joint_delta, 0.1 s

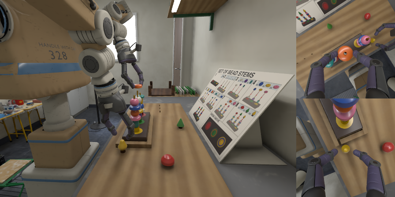R joints 102 36 -118 122 -53 -8 -163, 349 -182 81, 11 23 -97, 90 -43 0, 40, tips 0 -29 146, 0 28 147. L joints 122 -2 -105 108 -62 1 -98, 380 -8 216, 34 -19 -92, -50 -87 0, 37, tips 0 26 146, 0 -27 147. Torso joints 508. Base. Camera 465 -577 300, -6 97 -25, 100 6 -2

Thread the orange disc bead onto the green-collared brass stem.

R499499500501500498501501t500500499i500501500 L498499499500501498500485t500493498i500511498 B500500500
